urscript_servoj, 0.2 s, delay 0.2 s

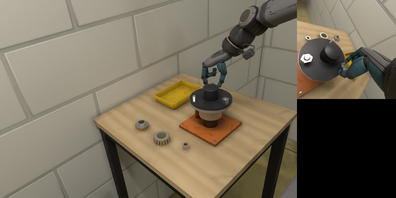R joints -1 3 -14 114 38 41 -66, 474 -8 129, -2 0 -100, 87 49 -2, 13, tips 13 21 104, 14 56 106, 6 36 54. Torso joints 449. Base. Camera 67 561 504, 69 -52 -51, -65 -75 -12
servoj([-0.0261, 0.0528, -0.2419, 1.9943, 0.6675, 0.7169, -1.1543])
rq_move(215)
set_thumb([0.013, 0.021, 0.104])
set_index([0.014, 0.056, 0.106])
set_middle([0.006, 0.036, 0.054])
set_torso([0.449])
set_base([0.000, 0.000, 0.0000])

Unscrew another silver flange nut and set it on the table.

servoj([-0.0405, -0.0668, -0.0436, 2.1257, -0.2425, 0.4614, 0.3636])
rq_move(214)
set_thumb([0.012, 0.021, 0.104])
set_index([0.013, 0.058, 0.106])
set_middle([0.006, 0.036, 0.061])
set_base([0.000, 0.000, 0.0001])
